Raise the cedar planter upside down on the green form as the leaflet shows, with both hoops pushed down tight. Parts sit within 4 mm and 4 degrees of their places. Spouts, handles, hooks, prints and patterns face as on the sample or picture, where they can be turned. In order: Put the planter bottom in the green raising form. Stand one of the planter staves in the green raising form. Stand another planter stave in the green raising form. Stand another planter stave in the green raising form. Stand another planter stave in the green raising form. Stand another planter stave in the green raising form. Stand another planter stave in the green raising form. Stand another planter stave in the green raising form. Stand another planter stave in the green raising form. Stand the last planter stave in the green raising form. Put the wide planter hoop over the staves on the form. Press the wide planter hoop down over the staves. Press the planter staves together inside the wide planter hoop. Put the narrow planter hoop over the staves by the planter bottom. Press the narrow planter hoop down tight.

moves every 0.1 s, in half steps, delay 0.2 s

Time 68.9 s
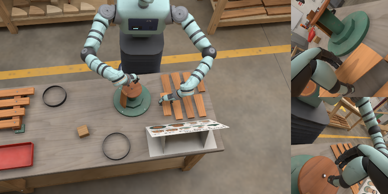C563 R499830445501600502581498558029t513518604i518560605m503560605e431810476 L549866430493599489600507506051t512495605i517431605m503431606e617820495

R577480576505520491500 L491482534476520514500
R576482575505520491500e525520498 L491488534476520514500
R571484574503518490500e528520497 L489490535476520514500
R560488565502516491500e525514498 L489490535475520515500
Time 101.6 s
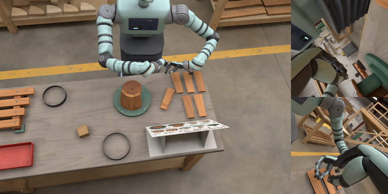C563 R540826468524595520572469562029t513518605i518560606m504560605e456820475 L552852475427530438565502424004t513470604i517454605m504453605e635845545

L499502473528490482500t500519500i500482500m500482500
L499502476526490480500t500515500i500486500m500486500
L499500476526490480500
L498500475526490480500
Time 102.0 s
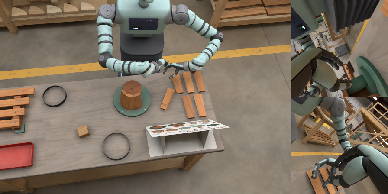C563 R540826467524595520572469561029t513518605i518560606m504560605e456820475 L552854470437552442571507429049t513491605i517430605m504430606e637836534

L498502475526490480500
L499502473526488480500
L499502473526488480500
L498502475526490480500
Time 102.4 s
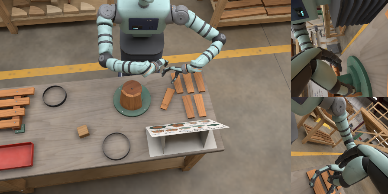C563 R540826468524595520572469562029t513518605i518560606m504560605e456820475 L553856464451572451577510437061t513498605i517424605m503424606e636828523

L498502475526490480500
L496502473526490480500
L496504473526490480500
L496504473526490480500
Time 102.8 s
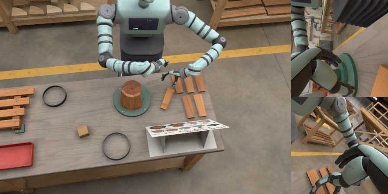C563 R540826468524595520572469562029t513518605i518560606m504560605e456820475 L553858458466587464583510446061t513498605i517424605m504424606e632823512

L497502472526490480500
L497502472526490480500
L497506472525490482500
L499514470525490482500
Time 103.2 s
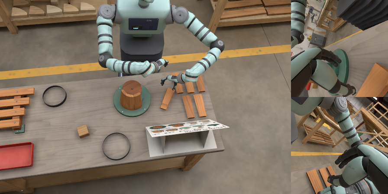C563 R540826468524595520572469562029t513518605i518560606m504560605e456820475 L553860452482597482588507454061t513498605i517424605m504424606e625819501

L500522469522492482500
L501532470515494489500
L501530480508496494500
L501514493
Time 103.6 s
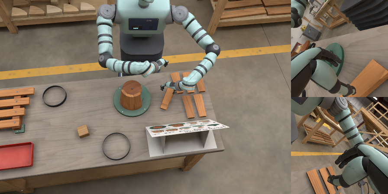C563 R540826468524595520572469562029t513518605i518560606m504560605e456820475 L554864445496600499592503461061t513498605i517424605m504424606e616818493

hold
hold
hold
L501514506502500507500
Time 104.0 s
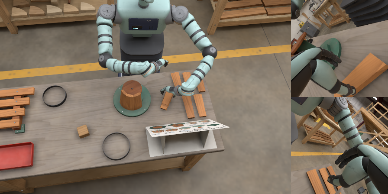C563 R540826468524595520572469562029t513518605i518560606m504560605e456820475 L554868443498600501592503462061t513498605i517424605m504424606e614819492

L502532507504500514500
L502542507503500513500
L501548506502500507500e490528502
L500540503
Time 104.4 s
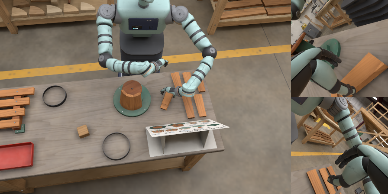C563 R540826468524595520572469561029t513518605i518560606m504560605e456820475 L555873444491600503592509462061t513498605i517424605m504424606e614824494

L499526502
L497512503
hold
hold
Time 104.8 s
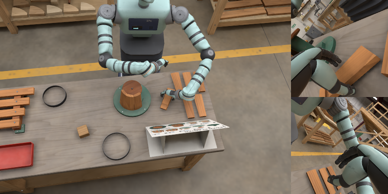C563 R540826468524595520572469561029t513518605i518560606m504560605e456820475 L555881444489599504592512462061t513498605i517424605m504424606e613828494

Lt500498500i500503500m500503500
Lt500496500i500505500m500505500
Lt500496500i500505500
Lt500496500i500505500m500505500
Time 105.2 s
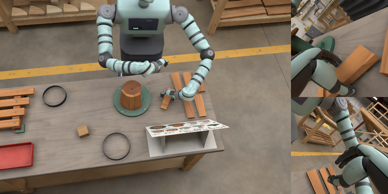C563 R540826468524595520572469562029t513518605i518560606m504560605e456820475 L555882444489599504592511462057t513497605i517427605m504427606e613828494

Lt500496500i500505500m500505500
Lt500496500i500505500m500505500
Lt500496500i500505500m500505500
Lt500499500i500501500m500501500
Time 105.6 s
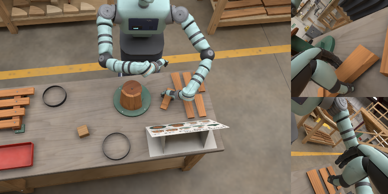C563 R540826468524595520572469562029t513518605i518560606m504560605e456820475 L555882444489599504592511462048t513493605i517432605m504433606e613828494

Lt500495500i500502500m500501499
Lt500492500i500503500m500502499
Li500504500
hold
Li500505500m500503500
hold
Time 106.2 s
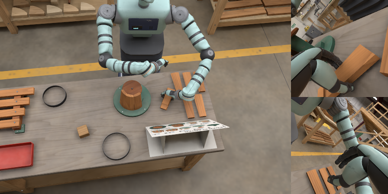C563 R540826468524595520572469562029t513518605i518560606m504560605e456820475 L555881444489599504592511462046t513492605i517433606m504433606e613828494

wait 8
R498496496499510502500 L499486502
R497494487499520504500 L499472502497498500500
R497494482499526507500 L494454501494498501500t500493499i500505499m500503499
R498494480499532507500 L492442501489496501500t500493499i500505499m500505499
R498494477499534507500 L490452500479492501500t500494499i500504499
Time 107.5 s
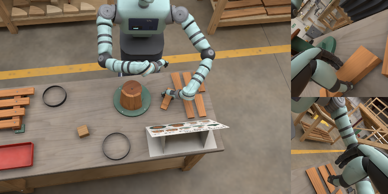C563 R540826465524596517579471554029t513518605i518560606m504560605e454819474 L555878444489599503592511463038t513487605i517437605m504436605e615825494

R497494482498528506500 L490472500477490499500t500499500i500502500m500502500
L493486499487494500500t500497501i500503501m500504501
R497498500500502500500 L497494500
Lt500496500i500504500m500504500
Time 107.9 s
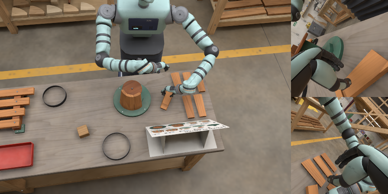C563 R540825461522597512590475536029t513518605i518560606m504560605e451818474 L553869443489599488594506467029t513482604i517441605m504440605e619823497

Lt499495500i500506500m500505500
Lt499495500m500505500
Lt500496500i500505500m500505500
Lt500495500i500506500m500505500
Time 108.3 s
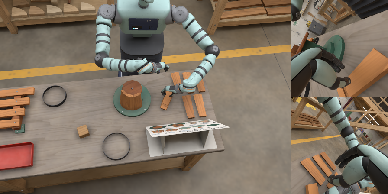C563 R540826460522597512590475536029t513518605i518560606m504560605e451818474 L553869443489599488594506467019t513477605i517446605m504445605e619823497

Lt500495500i500506500m500505500
Lt500495500i500506500m500505500
Lt500495500i500506500m500505500
Lt500495500m500505500
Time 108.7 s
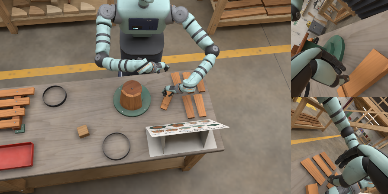C563 R540826461522597512590475536029t513518605i518560606m504560605e451818474 L553869443489599488594506467007t513472605i517453606m504451606e619823497

Lt500502500i500496500m500496500
L500498503502500501500t500509500i500488500m500489500
L502502501504502501500t500515500i500482500m500484500
L504506501509504502500t500518500i500480500m500482500
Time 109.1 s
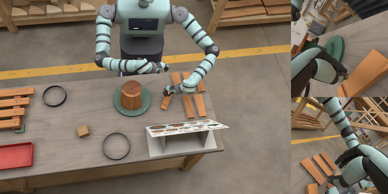C563 R540826461522597512590475536029t513518605i518560606m504560605e451818474 L553869443489599488594507467003t513469605i517455606m504453605e619823497

L506510499510504503500t500514500i500485500m500486500
L507512501510504503500i500492499
L507512501512504505500
L507512501512504505500
